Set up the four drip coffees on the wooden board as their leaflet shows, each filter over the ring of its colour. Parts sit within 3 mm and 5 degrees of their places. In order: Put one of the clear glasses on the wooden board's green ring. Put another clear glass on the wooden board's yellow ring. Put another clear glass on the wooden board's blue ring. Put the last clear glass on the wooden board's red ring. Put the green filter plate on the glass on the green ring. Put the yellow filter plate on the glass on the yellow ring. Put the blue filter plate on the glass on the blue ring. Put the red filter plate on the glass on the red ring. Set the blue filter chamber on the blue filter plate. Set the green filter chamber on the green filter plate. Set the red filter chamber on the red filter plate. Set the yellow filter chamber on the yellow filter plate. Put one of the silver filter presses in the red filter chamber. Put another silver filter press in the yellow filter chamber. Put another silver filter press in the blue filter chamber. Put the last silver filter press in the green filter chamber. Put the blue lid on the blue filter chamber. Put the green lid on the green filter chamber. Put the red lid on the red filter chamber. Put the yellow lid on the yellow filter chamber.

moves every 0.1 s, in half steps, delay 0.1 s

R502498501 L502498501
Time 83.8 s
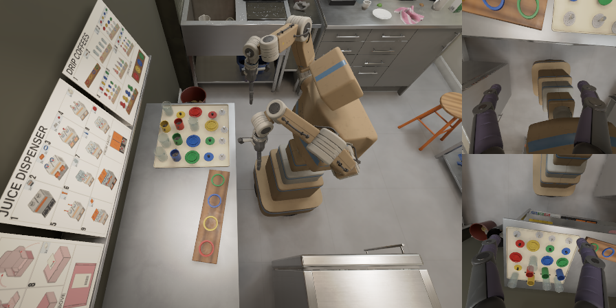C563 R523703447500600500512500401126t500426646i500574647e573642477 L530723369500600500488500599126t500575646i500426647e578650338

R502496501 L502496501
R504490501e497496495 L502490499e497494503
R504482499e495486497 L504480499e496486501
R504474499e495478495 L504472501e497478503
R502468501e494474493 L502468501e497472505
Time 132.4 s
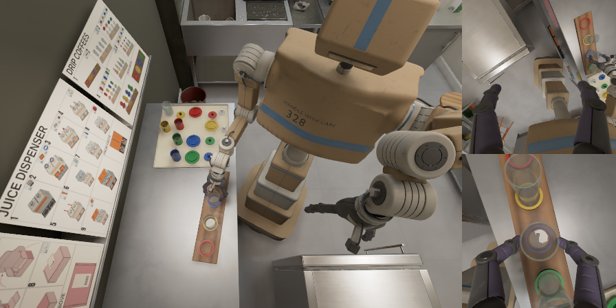C563 R481759329484591461408500538055t500465647i500536647e521700413 L569643277500600501412500547126t500575646i500426647e622571300

Rt500491500i500508500
Rt500494500i500505500
hold
hold
hold
R501482502
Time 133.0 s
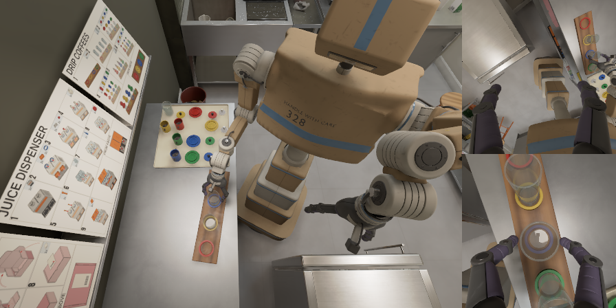C563 R481759329484591461408500538070t500456647i500543647e521700413 L569643277500600501412500547126t500575646i500426647e622571300

R499462502
R489446505498504501500
R473440507498512501500
R441456518499522502500
R412480528497532503500
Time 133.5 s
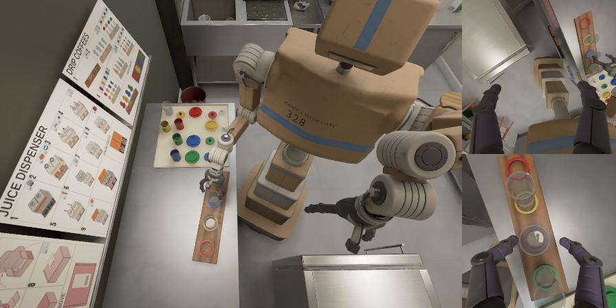C563 R478749330482590461409500542070t500456647i500543647e523700411 L570643277500600501412500547126t500575646i500426647e622571300

R402494537497534503500
R403500547497534503500
R407500554497534503500e476502496
R412500559497532505500
R414498564497530505500
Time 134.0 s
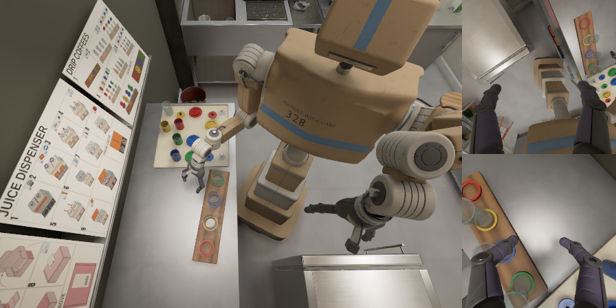C563 R452747341469589466426501568070t500456647i500543647e520701407 L569644277500600501412500547126t500575646i500426647e622571300

R418500572497530505500
R425500576499528504500
R429500583499528504500
R436498585498528507500
R439498591500528506500e478498518
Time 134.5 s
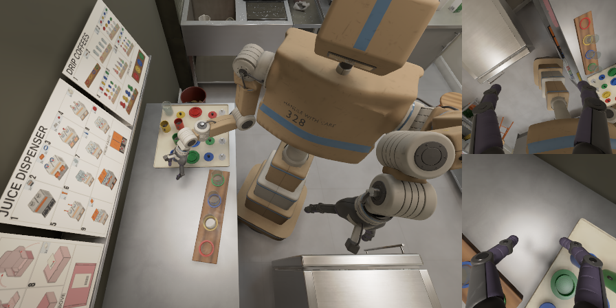C563 R429748361458587473448501585070t500456647i500543647e516701404 L569643277500600501412500547126t500575646i500426647e622571300

R446500593499528504500e477498521
R453500595499528504500
R457498596499528504500
R460498600499530504500
R465498602502530506500
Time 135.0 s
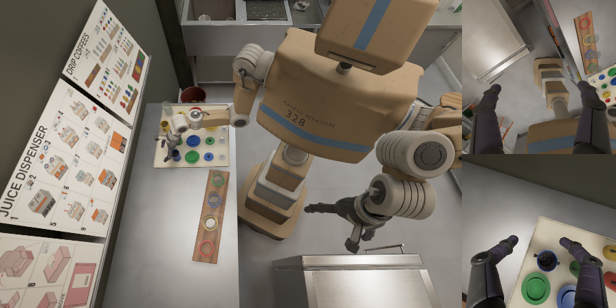C563 R414749387449585484472501596070t500456647i500543647e511700407 L569643277500600501412500547126t500575646i500426647e622571300

R472500603502530506500
R477500606500530506500
R479500607502530506500e485496529
R485500607501532504500e486496533
R488500609502532506500
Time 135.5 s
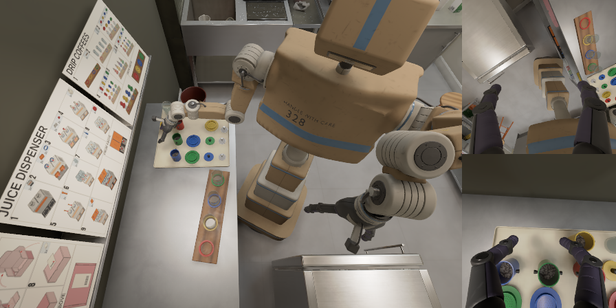C563 R405750416443582500500500600070t500456647i500543647e507700413 L569643277500600501412500547126t500575646i500426647e622571300

R491500606502530506500
R493500605502530506500
R495498607502532506500
R499500606503532505500
R503500603503530505500
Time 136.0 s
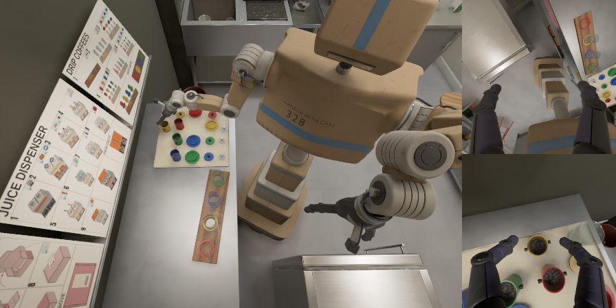C563 R402751446442579517529501596070t500456647i500543647e502698420 L569643277500600501412500547126t500575646i500426647e622571300

R505502596503528503500e479488530
R507504579503524503500e483488527
R506504561503520503500
R505506540502514501500
R506508523
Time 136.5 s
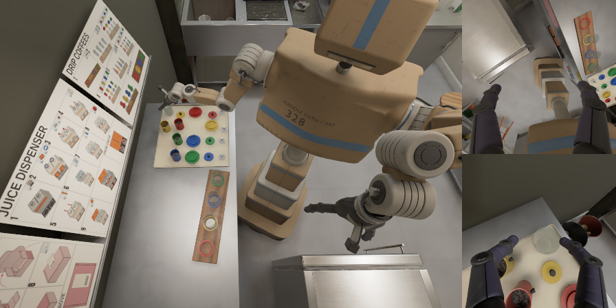C563 R403753470445577533551500586070t500456647i500543647e497695427 L569643277500600501412500547126t500575646i500426647e622571300

R505504511501504502500
hold
R502498499500500500500
R502496499
hold
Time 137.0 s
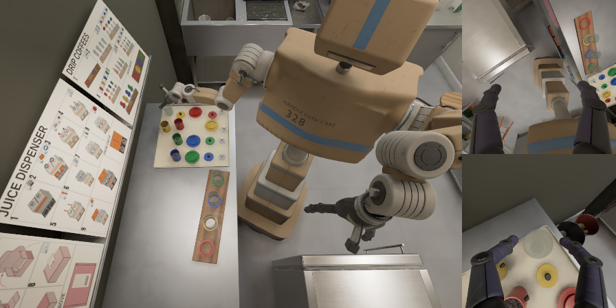C563 R403755473446576535554500584070t500456647i500543647e496694427 L569643277500600501412500547126t500575646i500426647e622571300

hold
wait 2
R502508499
R504520499
R502526501
R502526501
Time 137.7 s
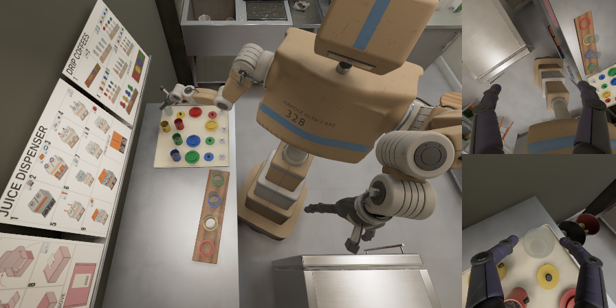C563 R403758473446577535554500584070t500456647i500543647e496694427 L569643277500600501412500547126t500575646i500426647e622571300

R502522501
R504516501
R504510501
R502506499
hold
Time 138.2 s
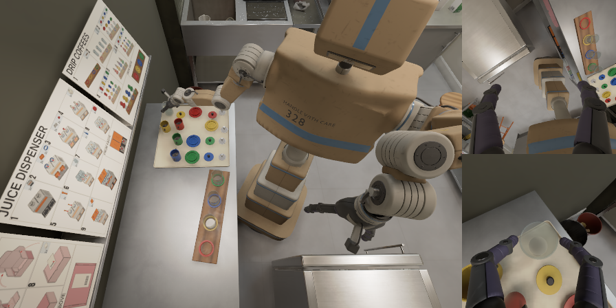C563 R403764473446576535554500584070t500456647i500543647e493693427 L569643277500600501412500547126t500575646i500426647e622571300

hold
R502496501
hold
Rt500505500i500495500
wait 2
Rt500505500i500495500
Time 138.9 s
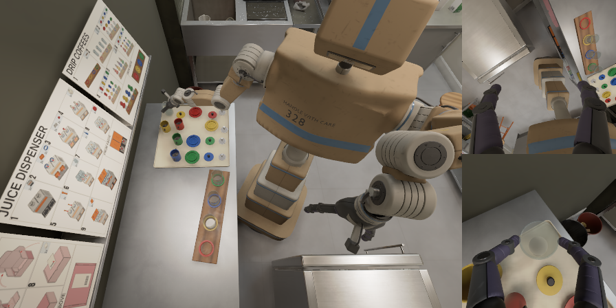C563 R403764473446576535554500584064t500460647i500540647e493693427 L569643277500600501412500547126t500575646i500426647e622571300

Rt500505500i500495500
Rt500505500i500495500
Rt500501499i500495499
Rt500503499
Rt500507498i500490498
Rt500512498i500485497
hold
Rt500511498i500484497
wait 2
R504482499
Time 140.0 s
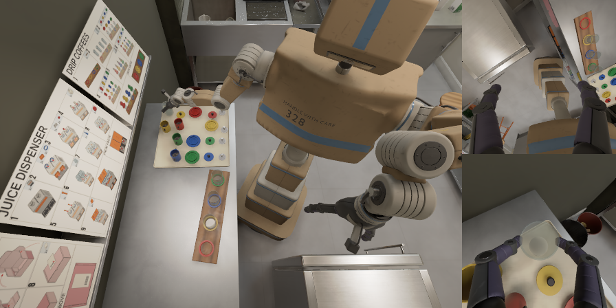C563 R403764473446576535554500584052t500466646i500535647e493693427 L569643277500600501412500547126t500575646i500426647e622571300

R504466499
R504448493499498498500
R501432481499496498500
R500428454497490495500e519508493
R500434430494486493500
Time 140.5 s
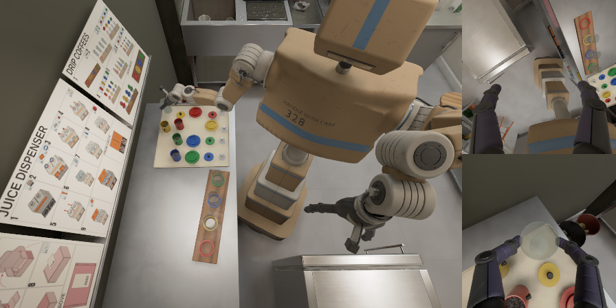C563 R403754470446577534553500585052t500466646i500534647e497695426 L569643277500600501412500547126t500575646i500426647e622571300

R501448413496482493500
R500464401496480493500
R504480398496480493500
R507488395496478493500
R511494394497478495500e512506484
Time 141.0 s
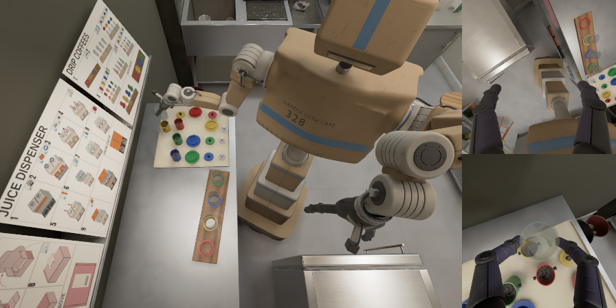C563 R403742446447582523539500592052t500466646i500534647e501698420 L569644277500600501412500547126t500575646i500426647e622571300

R513500393499478496500
R515502394499478496500
R518502396498478499500
R520502397498478499500
R522500397499478498500
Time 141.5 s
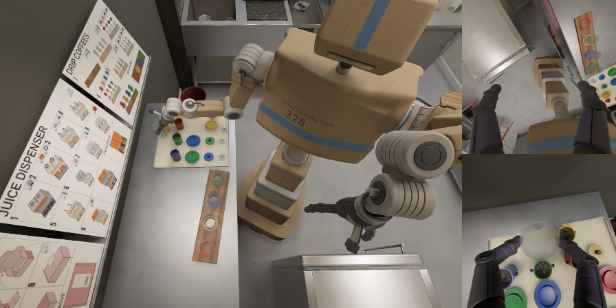C563 R406743417446584511519500598052t500466646i500534647e505699417 L569643277500600501412500547126t500575646i500426647e622571300

R525500398500478500500
R527502400498478501500
R529500399498476501500e496500493
R530500397498476501500e490498494
R533500400499476498500
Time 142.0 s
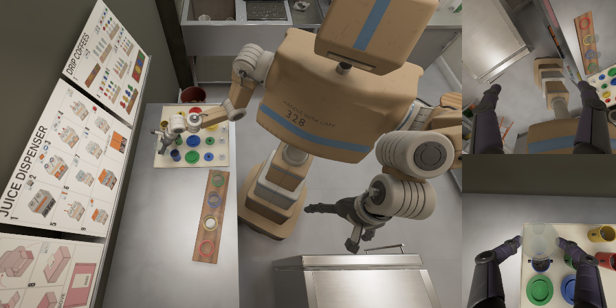C563 R412744388446584499498499600052t500466646i500534647e506699416 L569643277500600501412500547126t500575646i500426647e622571300

R534500402499476498500
R536500401498476501500
R538500403498476501500
R541500404498476501500
R544500401500474500500
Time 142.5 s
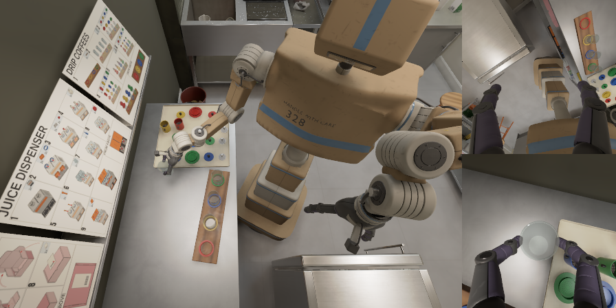C563 R420746363447584489478499598052t500466646i500534647e502699412 L569644277500600501412500547126t500575646i500426647e622571300

R543500406500474500500e489498466
R545500405498474499500e492498463
R548500408498472499500
R552500407498472501500
R554500409498472501500
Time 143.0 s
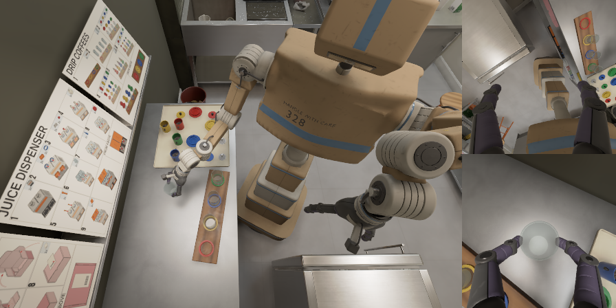C563 R432747333452584475453500588052t500466646i500534647e500698403 L569643277500600501412500547126t500575646i500426647e622571300

R554500409498472501500
R556500408498470501500
R557500412499470502500
R560500416497472503500e503490456
R562500415495470503500
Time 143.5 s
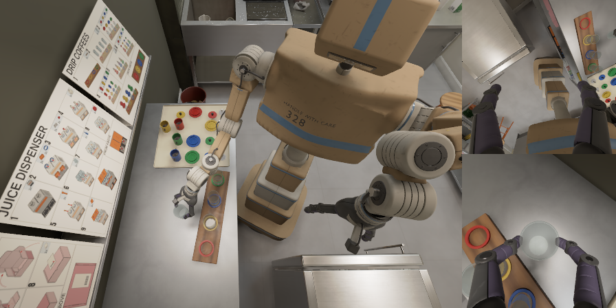C563 R447749307460583462431499572052t500466646i500534647e501697390 L569643277500600501412500547126t500575646i500426647e622571300

R563500419495470503500
R564500421492470502500
R565502425492472502500
R562504432493474504500
R550508447491478505500
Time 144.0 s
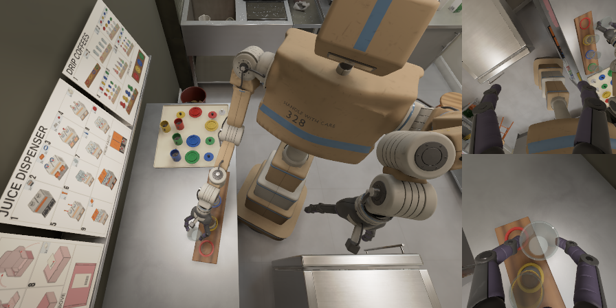C563 R462750285469581450415500553052t500466646i500534647e504693378 L569643277500600501412500547126t500575646i500426647e622571300

R538514463492482502500
R525516479494488502500
R512512493
R506506498
hold
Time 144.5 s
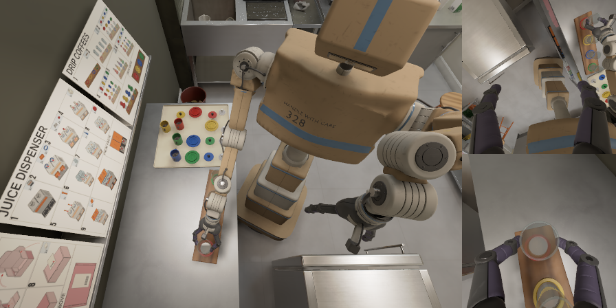C563 R473754273475576441408499538052t500466646i500534647e506690371 L570643277500600501412500547126t500575646i500426647e622571300

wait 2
R501496504
hold
R501496504
hold
R501496504
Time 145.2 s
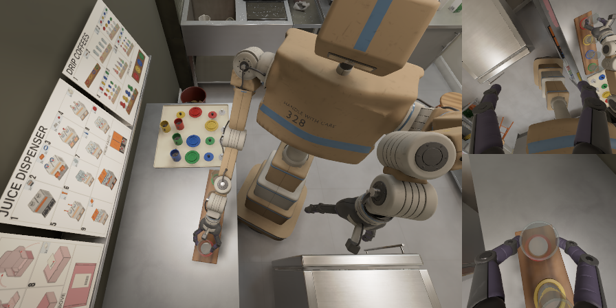C563 R474755273475576441408500538052t500466646i500534647e506690371 L570643277500600501412500547126t500575646i500426647e622571300

hold
hold
hold
hold
hold
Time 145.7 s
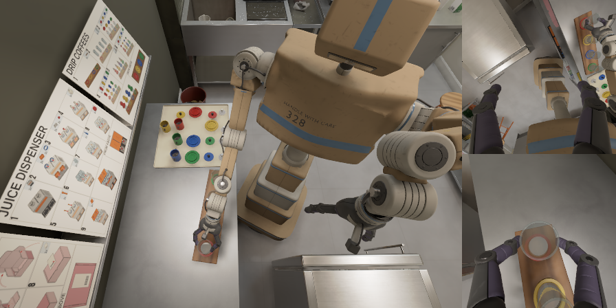C563 R474755273475576441408500538052t500466646i500534647e506690371 L569643277500600501412500547126t500575646i500426647e622571300

hold
R501504504
R501514504
R503516503
R502510501
R502506501
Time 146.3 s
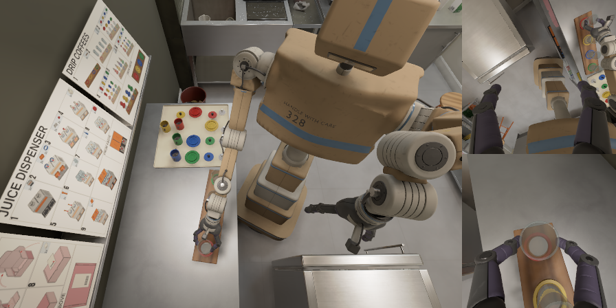C563 R474758273475577441408500538052t500466646i500534647e506690370 L569643277500600501412500547126t500575646i500426647e622571300

R502502501
R501498504
hold
R501498504
hold
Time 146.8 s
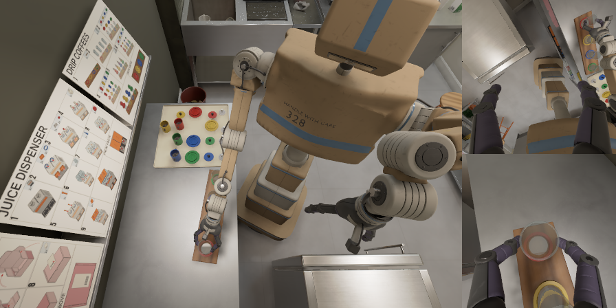C563 R474760273475576440408500538052t500466646i500534647e506689369 L570643277500600501412500547126t500575646i500426647e622571300

hold
Rt500508499i500488498
Rt500503500i500496500
Rt500499500i500501500
Rt500497500i500503500
Rt500495500i500505500
Rt500492500i500508500
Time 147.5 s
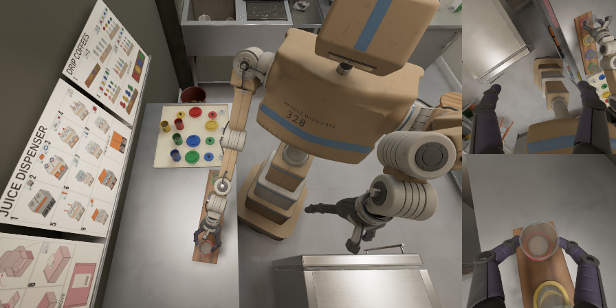C563 R474760273475577441408500538057t500463646i500537647e506689369 L570643277500600501412500547126t500575646i500426647e622571300

Rt500494500i500506500
Ri500503500
hold
hold
R501480502t500498500i500502500
R501464502e492504510
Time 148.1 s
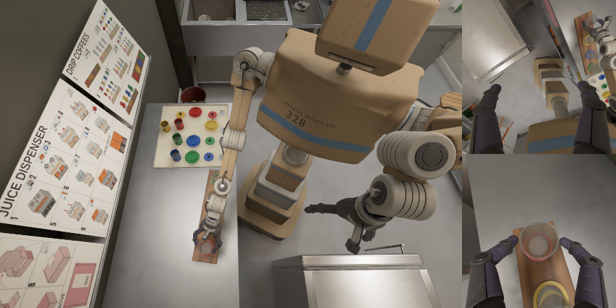C563 R474759273475577441408500538070t500456646i500543647e506689369 L570643277500600501412500547126t500575646i500426647e622571300

R502444506
R495430512502502499500
R477444539503510497500
R460470567505520497500
R451494581507526496500
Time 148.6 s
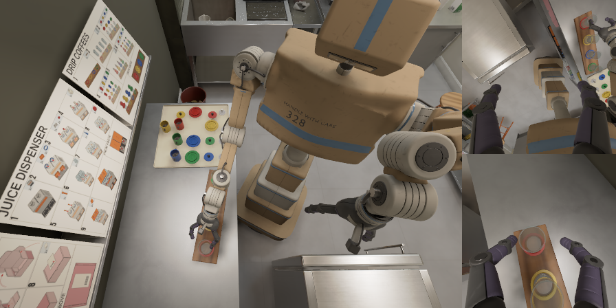C563 R470746279473578443410500543073t500455646i500544647e505693376 L570643277500600501412500547126t500575646i500426647e622571300

R451508588509528495500
R453514589509528495500e489512544
R456516590509528495500e489510544
R459516594509528495500e493510545
R463514593507528494500e497508542
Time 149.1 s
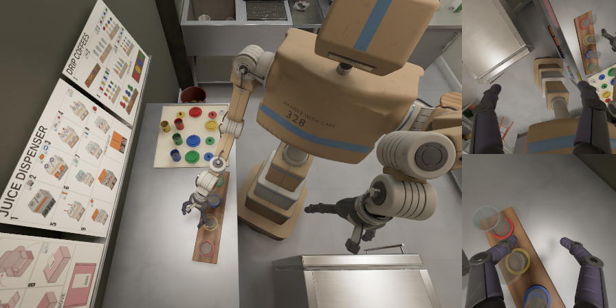C563 R457749303464583457424500565073t500455646i500544647e504697390 L569643277500600501412500547126t500575646i500426647e622571300

R467514592507528494500
R470516595507528494500
R474516596506528492500
R478514595506528492500
R480514596506528492500
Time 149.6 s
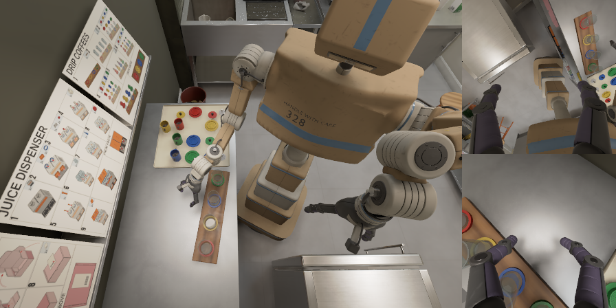C563 R448754329461588472443501582073t500455646i500544647e506700403 L569643277500600501412500547126t500575646i500426647e622571300

R483516598506528492500
R487516597506528492500
R489514598506528492500
R493514599506528492500
R499516596504528491500e523498525
